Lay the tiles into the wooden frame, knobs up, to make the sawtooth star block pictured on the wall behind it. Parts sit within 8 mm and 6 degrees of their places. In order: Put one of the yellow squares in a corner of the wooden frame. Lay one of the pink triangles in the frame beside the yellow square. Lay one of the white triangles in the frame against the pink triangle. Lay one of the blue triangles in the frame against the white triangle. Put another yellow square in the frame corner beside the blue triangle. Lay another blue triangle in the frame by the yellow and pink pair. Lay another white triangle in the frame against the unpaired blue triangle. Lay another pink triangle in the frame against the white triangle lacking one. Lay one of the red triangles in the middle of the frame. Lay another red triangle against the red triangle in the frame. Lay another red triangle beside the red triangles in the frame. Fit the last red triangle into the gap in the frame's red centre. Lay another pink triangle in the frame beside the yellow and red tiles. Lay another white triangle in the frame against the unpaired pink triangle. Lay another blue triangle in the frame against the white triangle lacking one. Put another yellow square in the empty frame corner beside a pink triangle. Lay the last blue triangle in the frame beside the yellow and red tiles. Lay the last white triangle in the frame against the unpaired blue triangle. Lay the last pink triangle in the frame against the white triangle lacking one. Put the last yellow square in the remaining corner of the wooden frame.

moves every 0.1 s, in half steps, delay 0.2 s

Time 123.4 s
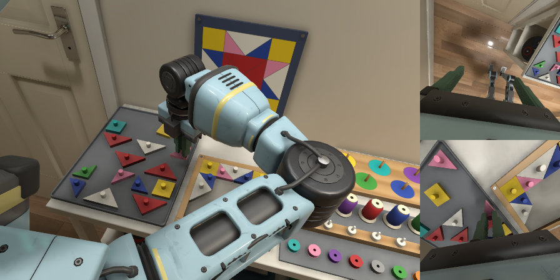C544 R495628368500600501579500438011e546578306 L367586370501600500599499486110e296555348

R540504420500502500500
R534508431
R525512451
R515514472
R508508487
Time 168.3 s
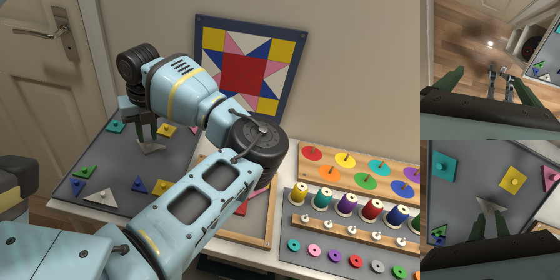C544 R469632385500600501593500537023e525586331 L367586370501600500599499486110e296555348

R500524498
R500516500
hold
hold
R500500500500500500477
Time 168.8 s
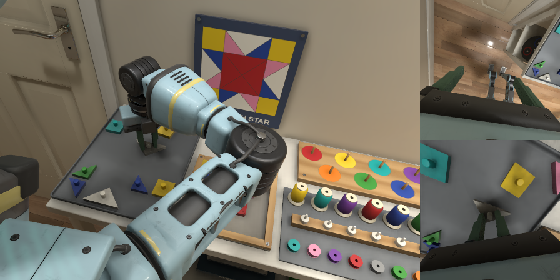C544 R469638385500600500593500537023e525589331 L367586370501600500599499486110e296555348

hold
hold
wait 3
R500488500
R500476500
R500466500
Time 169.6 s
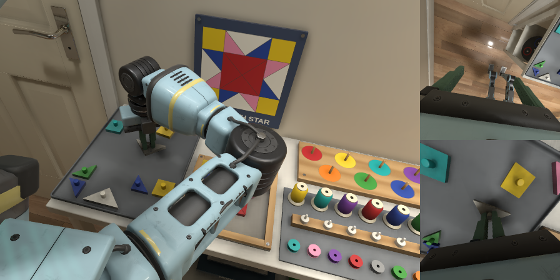C544 R469638385500600500593500537010e525588331 L367586370501600500599499486110e296555348

R502462498
R511470494500508500500
R527482484500518500500e524486480
R554490469500534500500e541488462
R576490456498548500500
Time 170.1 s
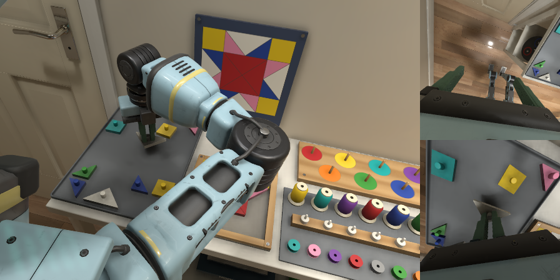C544 R470629384500600501594500533010e527585329 L367586370501600500599499486110e296555348

R586492450498554500500
R588494448498556500500
R588498448498556500500
R588498448500556500500
R588498448500556500500e543492414
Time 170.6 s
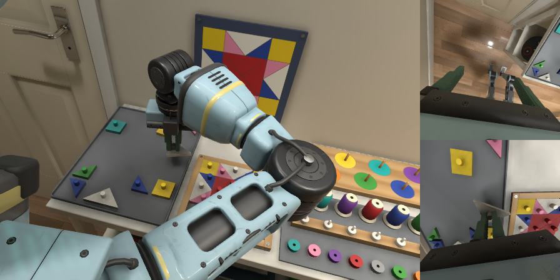C544 R492627371500600500599500487010e543584310 L367586370501600500599499486110e296555348

R588500448498556500500e537486415
R586502450498556500500
R586502450500556500500
R588502448500556498500
R586504450498554498500
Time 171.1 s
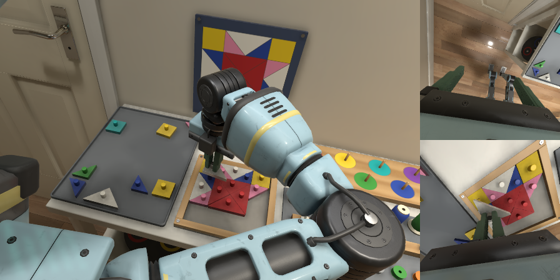C544 R515628357499600501579501438010e553582287 L367586370501600500599499486110e296555348

R581506453498550500500
R570508459500544500500
R549510472500530498500
R531510483500518498500
R514506492500510500500
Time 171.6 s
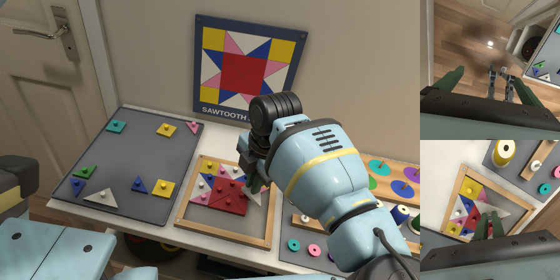C544 R536629345500600501543501410010e555580269 L367586370501600500599499486110e296555348

hold
R500500500
hold
R500502500
R498512500
R498524502
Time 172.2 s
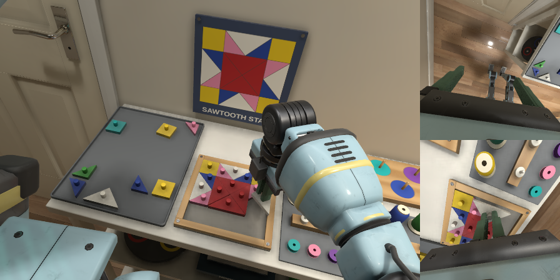C544 R539631344500600501537501407010e555580267 L367586370501600500599499486110e296555348

R498524500
R500518500
R500514500
R500512500
R499510504
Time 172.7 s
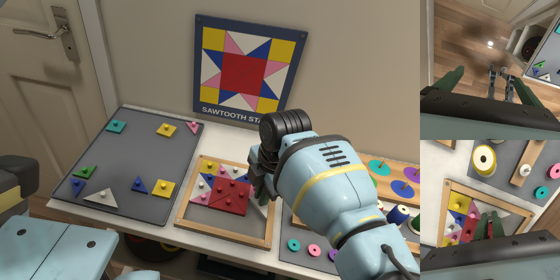C544 R539636344500600501537501407010e555581267 L367586370501600500599499486110e296555348

R499510508
R499508506
R500504502
R500504500
hold
